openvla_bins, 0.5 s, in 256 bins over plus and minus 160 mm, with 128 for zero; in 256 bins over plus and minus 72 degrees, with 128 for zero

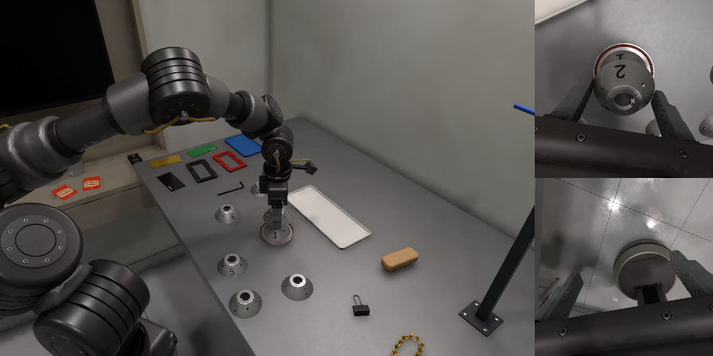R -155 295 438, 0 83 56, -40 52 -76, 110. L 25 95 925, 0 83 56, -1 56 -83, 74. Camera 674, 0 -83 -56

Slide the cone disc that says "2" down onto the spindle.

128 128 128 128 128 128 255 128 133 132 128 128 128 165
